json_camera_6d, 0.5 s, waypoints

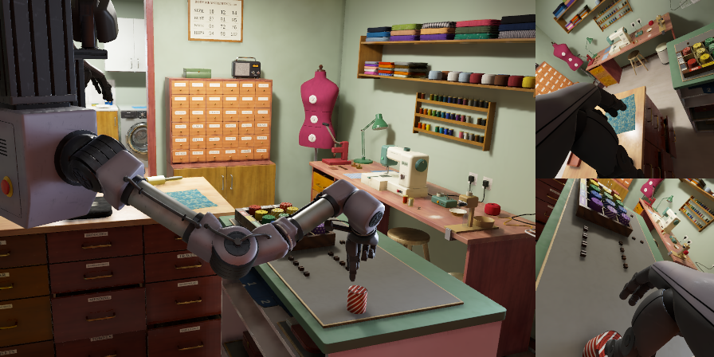R 220 237 1296, -3 97 24, 18 -23 95, 59, tips 14 10 124, 24 84 125, 5 84 125, -11 40 66, -27 38 59. L -603 -278 1739, -3 97 24, -64 16 -75, 96, tips 15 12 123, 26 -105 124, 5 -106 125, -16 -106 122, -40 -102 103. Base. Camera 1545, 3 -97 -24
{"right": {"position": [0.220, 0.237, 1.296], "rotation": [-0.982, -0.078, 0.170, 0.184, -0.233, 0.955], "gripper": 0.059, "thumb": [0.014, 0.010, 0.124], "index": [0.024, 0.084, 0.125], "middle": [0.005, 0.084, 0.125], "ring": [-0.011, 0.040, 0.066], "little": [-0.027, 0.038, 0.059]}, "left": {"position": [-0.603, -0.278, 1.739], "rotation": [0.765, 0.177, -0.619, -0.644, 0.165, -0.748], "gripper": 0.096, "thumb": [0.015, 0.012, 0.123], "index": [0.026, -0.105, 0.124], "middle": [0.005, -0.106, 0.125], "ring": [-0.016, -0.106, 0.122], "little": [-0.040, -0.102, 0.103]}, "base": [0.000, 0.000, 0.000]}

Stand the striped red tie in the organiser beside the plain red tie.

{"right": {"position": [0.232, 0.253, 1.270], "rotation": [-0.984, -0.075, 0.160, 0.174, -0.234, 0.957], "gripper": 0.059, "thumb": [0.014, 0.010, 0.124], "index": [0.024, 0.083, 0.125], "middle": [0.005, 0.084, 0.125], "ring": [-0.012, 0.040, 0.066], "little": [-0.027, 0.038, 0.059]}, "left": {"position": [-0.603, -0.278, 1.739], "rotation": [0.765, 0.178, -0.619, -0.643, 0.164, -0.748], "gripper": 0.096, "thumb": [0.015, 0.012, 0.123], "index": [0.026, -0.105, 0.124], "middle": [0.005, -0.106, 0.125], "ring": [-0.016, -0.106, 0.122], "little": [-0.040, -0.102, 0.103]}, "base": [0.000, 0.000, 0.000]}
